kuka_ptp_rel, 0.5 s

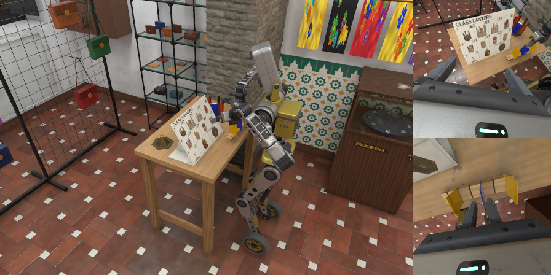R joints 95 47 -94 137 -88 87 95, 288 -140 141, 0 0 -100, -10 -99 0, 24. L joints 94 134 -39 131 -34 80 -22, 205 335 406, 66 -41 -63, -58 -81 -9, 110. Torso joints 430. Base. Camera -295 1506 1223, 36 -72 -59, -89 -45 -1

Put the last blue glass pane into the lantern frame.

R: PTP_REL {A1 -3.74, A2 0.09, A3 -2.94, A4 -0.23, A5 -5.89, A6 -2.03, A7 -0.01}
